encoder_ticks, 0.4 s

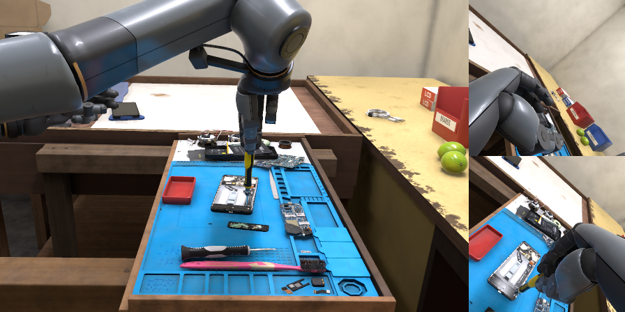R joints 66 31 -23 51 78 -80 -48, 742 -165 130, 3 7 -100, 41 91 8, 4, tips 17 35 123, 24 56 125, 6 53 124, -14 43 56. L joints 121 15 -127 114 -145 100 60, 549 23 160, 89 -45 -2, -45 -89 -5, 43, tips 17 -17 124, 26 -76 125, 6 -76 125, -13 -40 67. Torso joints 495. Camera 451 -746 353, 39 85 -36, 91 -40 3
2799,2395,1784,2624,2930,1138,1502,4,17,35,123,24,56,125,6,53,124,-14,43,56,3429,2214,605,3345,397,3189,2728,43,17,-17,124,26,-76,125,6,-76,125,-13,-40,67,495

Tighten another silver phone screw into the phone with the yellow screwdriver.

2864,2369,1779,2497,2963,1101,1383,0,18,46,119,24,49,122,6,49,122,-14,43,56,3429,2214,604,3345,396,3189,2728,43,17,-17,124,26,-76,125,6,-76,125,-13,-40,66,495
